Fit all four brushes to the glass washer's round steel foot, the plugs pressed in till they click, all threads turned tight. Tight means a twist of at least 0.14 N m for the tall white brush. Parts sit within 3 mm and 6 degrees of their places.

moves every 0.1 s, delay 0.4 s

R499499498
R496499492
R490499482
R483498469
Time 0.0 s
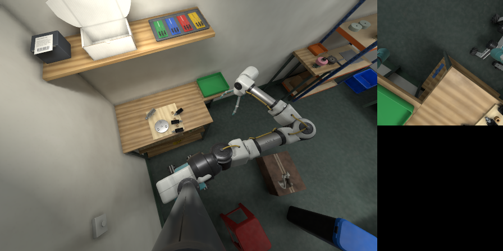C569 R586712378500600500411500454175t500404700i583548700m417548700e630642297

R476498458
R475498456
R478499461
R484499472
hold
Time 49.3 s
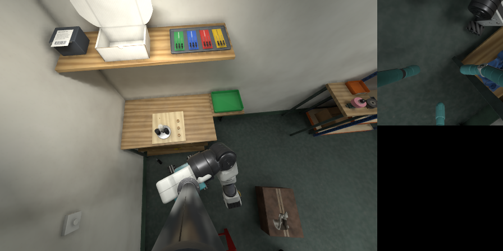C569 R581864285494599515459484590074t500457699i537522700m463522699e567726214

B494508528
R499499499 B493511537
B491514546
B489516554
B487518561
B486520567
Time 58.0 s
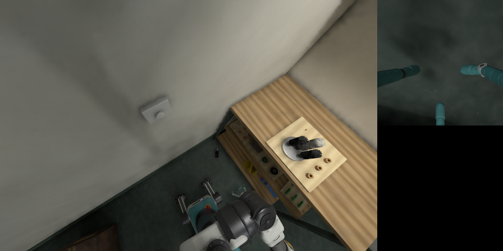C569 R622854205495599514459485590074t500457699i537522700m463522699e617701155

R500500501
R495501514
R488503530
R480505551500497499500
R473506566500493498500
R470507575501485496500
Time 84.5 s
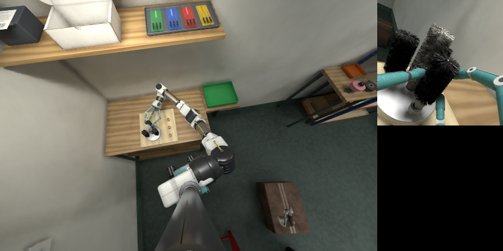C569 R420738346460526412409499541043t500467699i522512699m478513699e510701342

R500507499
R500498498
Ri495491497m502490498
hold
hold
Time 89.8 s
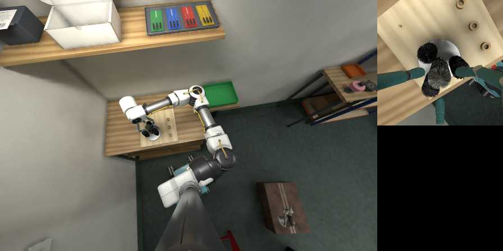C569 R425716333500600500559500419057t500465700i530518700m470517700e512657356

R499519498
hold
hold
hold
Rt500503500i498499500m502499500
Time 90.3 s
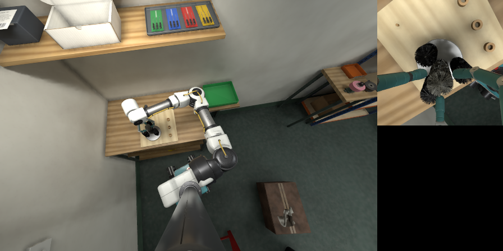C569 R425723333500600500559500419049t500468699i527516699m473515699e513661356

R500500499t500508500i493496500m507496500
Rt500501500i499499500m501499500
Rt500511497i486492496m514492496
Rt500502500i499499500m501499500
Rt500503501i502501501m498501501
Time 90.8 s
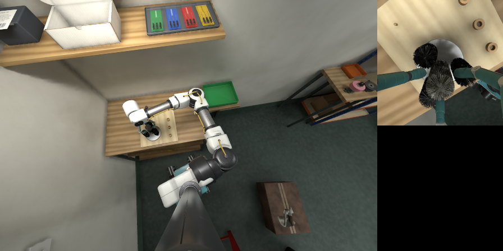C569 R425725333500600500559500419049t500469699i527516699m473516699e513663356

Rt500511497i484491495m516491495
Rt500527490i465480485m536480485
R499499498500503500500t500538483i453472474m549472474
R499499498500516500500i454472475
R499498498500532500500t500536485
R500498498500550500500m546472475
R500498498500563500500i453474475
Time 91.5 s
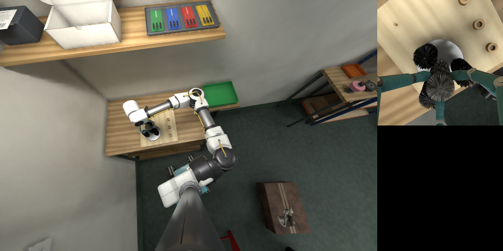C569 R425725333500600500559500419035t500477698i520512698m478512699e513663356

R500498498501571500500e502503500
R500498498501574500500
R500498498501575500500
R499498498500576500500t500535486i452474475m545470475
R499498498500576500500
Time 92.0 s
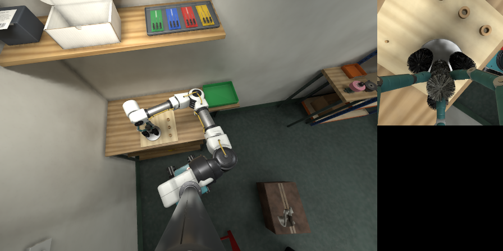C569 R425725333500600500520499402034t500478698i521511698m480513698e513664356

R499498498500576500500e499506499
R499498499501576500500e501491502
R499498499501577500500e503486503
R499498499500577500500
R499498499500577500500
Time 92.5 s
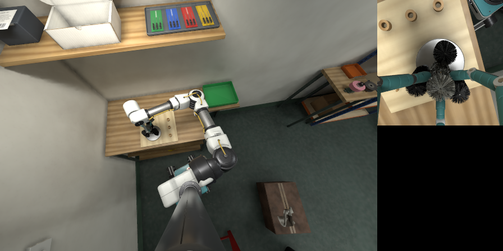C569 R425725333500600500429500429034t500478698i521512698m480512698e513666355

R499498499500576500500
R499498499500576500500
R499498499500576500500e499505499
R499498500500576500500
R499498500500577500500
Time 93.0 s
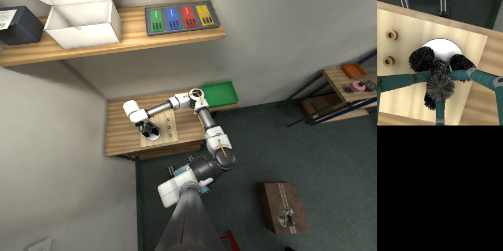C569 R425725333500600500402500522034t500477698i520512698m479512698e513664356

R499498500500577500500e499505499
R500498500500577500500e502491502
R500498500500575500500e503486503
R500498499500570500500
R500498499500561500500t500527490i464480483m536477483
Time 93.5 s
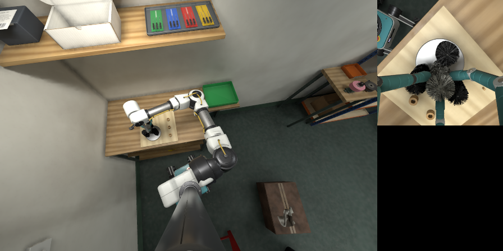C569 R425725333500600500466500594034t500477698i520512698m479512698e513666355

R500498499500542500500t500509497i487493496m513492496
R500498499500524500500t500499500i501500500m500501500
Rt500499500i501501500m499501500
Rt500499500i501501500m499501500
Rt500499500i501501500m499500500
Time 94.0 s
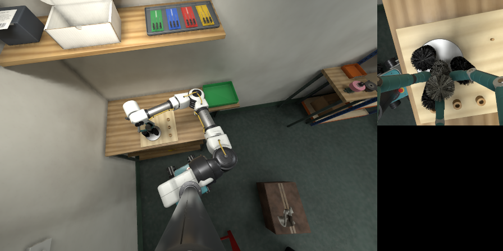C569 R425725333500600500557500582034t500477698i520512698m479512698e513664356

Rt500496500i504503500m496502500
Rt500494501i505503500m495502500
hold
Ri502501501m498501501
R500499499500497500500i501501501
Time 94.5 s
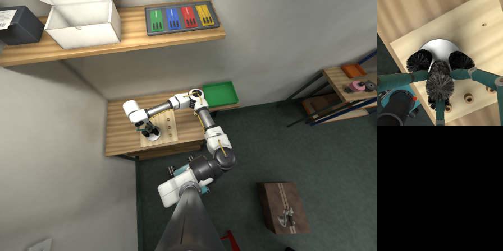C569 R425725333500600500573500569040t500474698i523513699m477514699e513664356

R500499499500484500500
R500499498500468500500
R500499498500450500500
R499499498500437500500e501494501
R499499499500429500500
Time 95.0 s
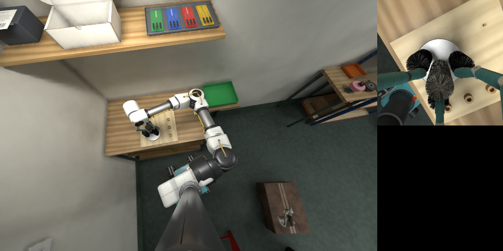C569 R425725334500600500572500570052t500468699i528516700m471516700e513664356

R499499499500426500500
R500499499500424500500t500499501
R500499499500424500500
R500499499500423500500e501494501
R499499498500424500500
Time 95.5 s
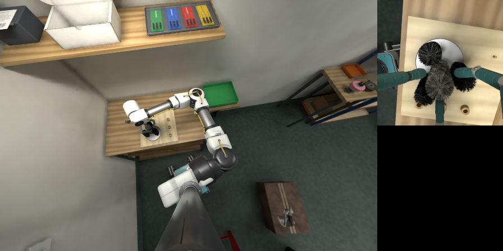C569 R425725333500600500510500600052t500468699i528517700m471516700e513663356

R499499498501424500500
R499499498500424500500
R500499498500423500500
R500499498500423500500
R500499499500423500500e502494501
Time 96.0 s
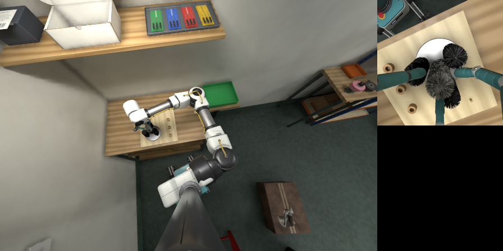C569 R425725334500600500421500562053t500467700i528517700m471516700e513661356

R500499499500424500500
R499499499501424500500
R499499499501424500500
R499499499501423500500
R500499498500423500500
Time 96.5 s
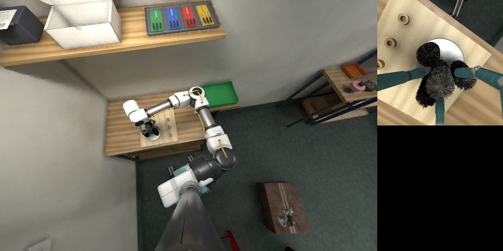C569 R425725333500600500406500466053t500467700i528517700m471516700e513660356

R500499498500423500500
R500499498500424500500e502495501
R500499499500424500500
R499499499500424500500
R499499499500424500500
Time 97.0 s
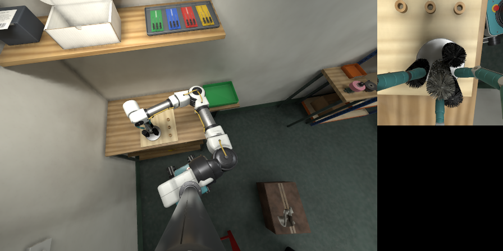C569 R425725333500600500478500402053t500467700i528517700m471516700e513659356

R499499498500423500500
R500499498500423500500
R500499498500424500500e503496501
R500499498500430500500
R500499499500440500500
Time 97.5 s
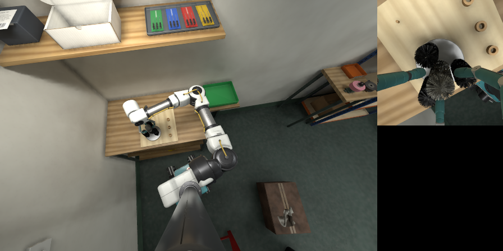C569 R425725333500600500571500429053t500467700i528517700m471516700e513657356

R500499499500458500500
hold
hold
hold
hold
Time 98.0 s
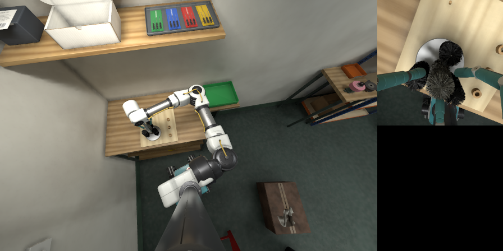C569 R425725333500600500599500514053t500467700i528517700m471516700e513656357

hold
Rt500504500i498498500m503499500
Rt500509500i493496500m508496500
Rt500504499i495497499m505497499
Rt500517495i479488493m521488493
Rt500501500i497498500m504498500
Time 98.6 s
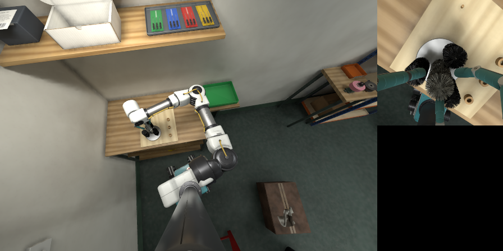C569 R425725333500600500596500527053t500467700i528516700m471516700e513656357

Rt500506499i493496499m509495498
Rt500521493i474485490m528484489
Rt500536485i456475477m545474476
R499499499500502500500t500538484i454473475m547473474
R500499499500515500500
R500499499501532500500i454472475m548472474
R500499499501550500500
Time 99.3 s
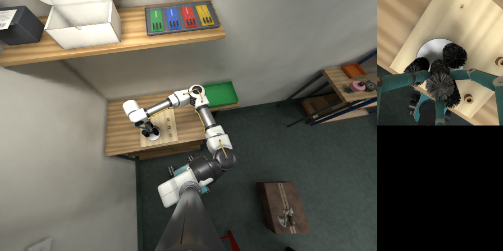C569 R425725333500600500596500527035t500475699i520512699m479512699e513656357

R500499499501563500500
R500499499500571501500e503500501
R500499499500575501500
R500498499500576500500
R500498499500576500500
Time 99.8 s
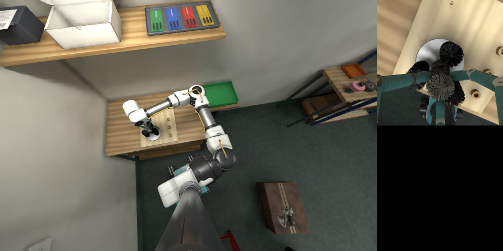C569 R425725333500600500600500502034t500477698i520512698m480512699e513657357

R500498498500576500500
R500498498501577500500
R500498498501577500500
R499498498500577500500e500501500
R499498499500576500500
